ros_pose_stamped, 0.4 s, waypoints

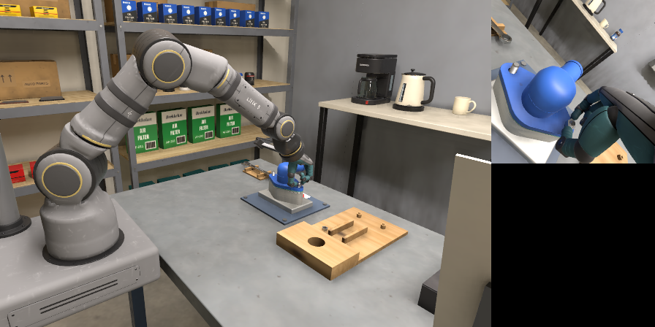R 595 -72 892, 0 0 -100, 100 2 0, 8, tips 16 25 90, 15 53 92, 5 37 62. Base. Camera -43 -661 1266, 57 75 -34, 80 -60 2
pose: {position: {x: 0.5948, y: -0.0717, z: 0.8922}, orientation: {x: -0.702, y: -0.713, z: 0.000, w: 0.001}}
gripper: {position: 0.0076}
thumb: {thumb_x: 0.0165, thumb_y: 0.0249, thumb_z: 0.0899}
index: {index_x: 0.0151, index_y: 0.0531, index_z: 0.0919}
middle: {middle_x: 0.0053, middle_y: 0.0372, middle_z: 0.0616}
base: {forward: 0.0000, left: 0.0000, turn_left: 0.000}

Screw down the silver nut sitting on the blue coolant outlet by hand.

pose: {position: {x: 0.5949, y: -0.0719, z: 0.8925}, orientation: {x: -0.702, y: -0.713, z: 0.000, w: 0.000}}
gripper: {position: 0.0036}
thumb: {thumb_x: 0.0049, thumb_y: 0.0277, thumb_z: 0.0900}
index: {index_x: 0.0244, index_y: 0.0486, index_z: 0.0922}
middle: {middle_x: 0.0053, middle_y: 0.0372, middle_z: 0.0612}
